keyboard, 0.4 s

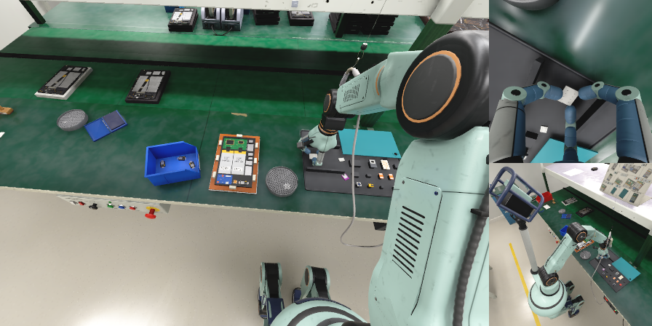R 258 623 421, 0 100 1, 8 -1 100, 27, tips 0 -21 132, 19 11 132, -19 11 132. Base. Head 5 58. Camera 636, 0 85 53, 100 0 0

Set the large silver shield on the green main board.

> r14 x15
